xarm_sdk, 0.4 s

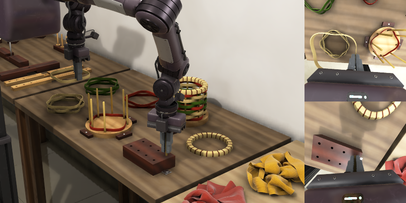R 334 -354 65, 0 0 -100, 45 -89 0, 6. L 321 155 163, 0 0 -100, 0 -100 0, 1. Base. Camera -565 -1444 821, 56 73 -39, 79 -61 -1
right.set_servo_cartesian([333.9, -354.1, 65.3, 180.0, -0.1, 27.0])
right.set_gripper_position(44)
left.set_servo_cartesian([320.9, 155.0, 162.9, 179.9, -0.3, 0.2])
left.set_gripper_position(11)
base.move(0.0, 0.0, 0.0)

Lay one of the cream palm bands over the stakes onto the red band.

right.set_servo_cartesian([334.2, -354.9, 65.0, 179.9, 0.0, 27.0])
right.set_gripper_position(0)
left.set_servo_cartesian([332.1, 59.3, 178.7, 180.0, -0.2, 0.2])
left.set_gripper_position(3)
